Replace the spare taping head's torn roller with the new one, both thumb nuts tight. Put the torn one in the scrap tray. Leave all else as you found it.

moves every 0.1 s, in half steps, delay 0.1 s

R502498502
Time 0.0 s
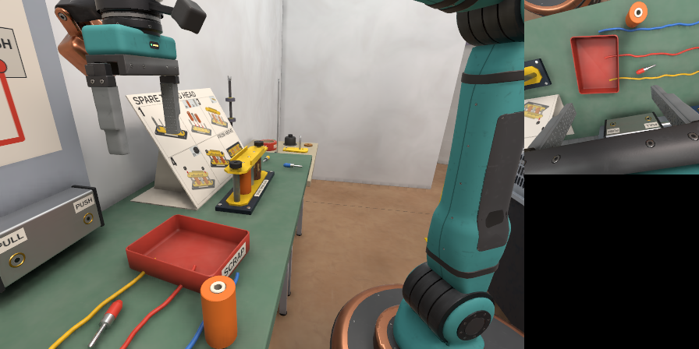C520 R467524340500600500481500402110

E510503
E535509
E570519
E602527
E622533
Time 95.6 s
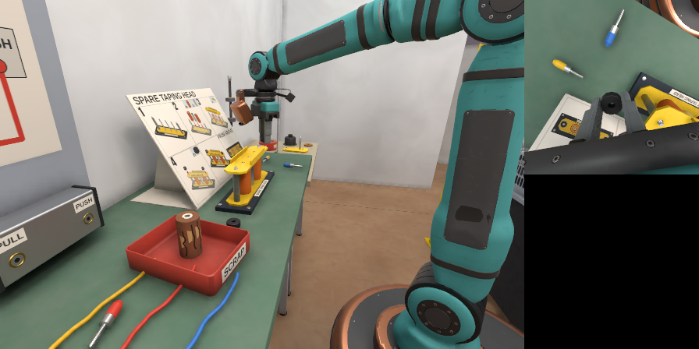C520 R506553470500600500551500414027

R489454446498386499500
R485466435499388498500
R483488427500392500500
R485506424500400500500
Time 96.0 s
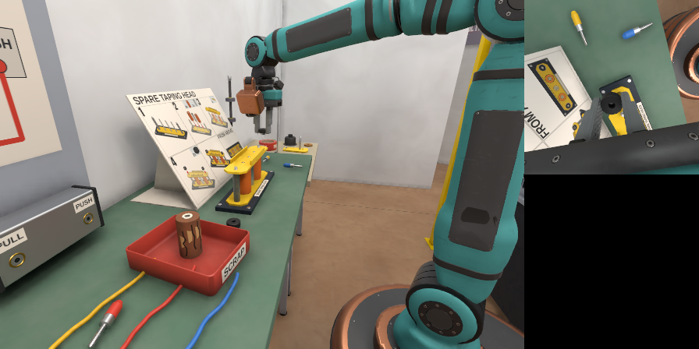C520 R503544460500600500597500474027

R489524441500424500500
R493532464500450500500
R497526484500476500500
hold
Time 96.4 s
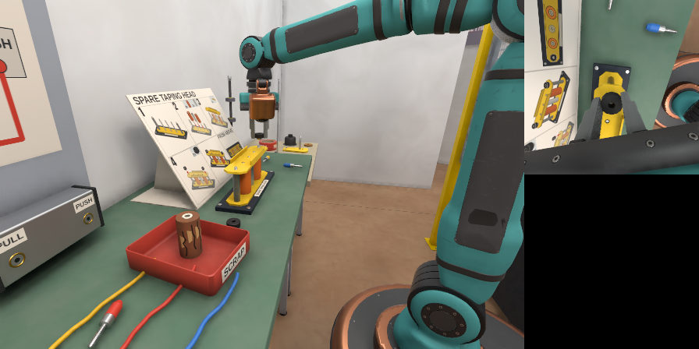C520 R501549451501600500599499517027

hold
hold
hold
R502500498
R502502500
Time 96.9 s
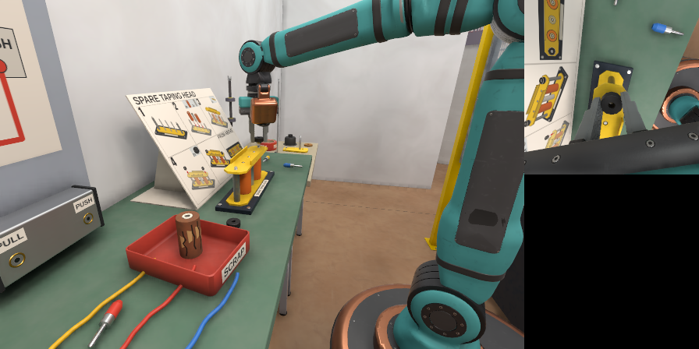C520 R501550450500600500598500519027

R502506500
R502508498
R502510498
R502508498500506500500
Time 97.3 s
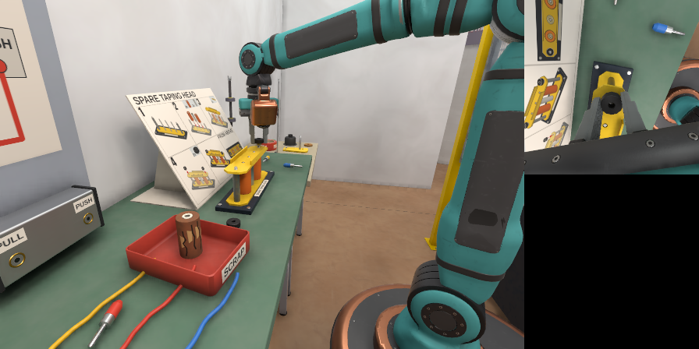C520 R501551451501600500598499519027

R500504498500544500500
R502502500500590500500
R502502500500624500500
R502502500500638502500
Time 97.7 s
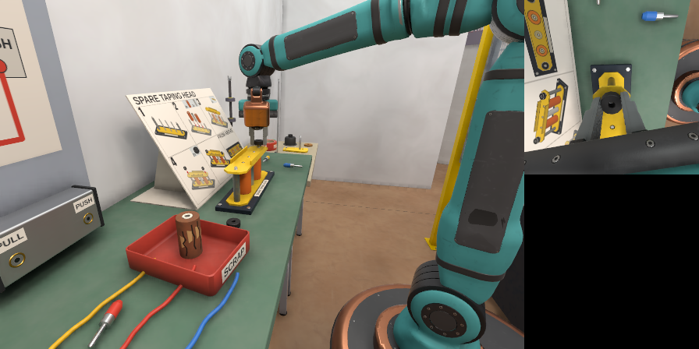C520 R501552450501600500598499478027

R502502500500640502500
R503502501500640500500
R503502500500640500500
R503502500501640501500
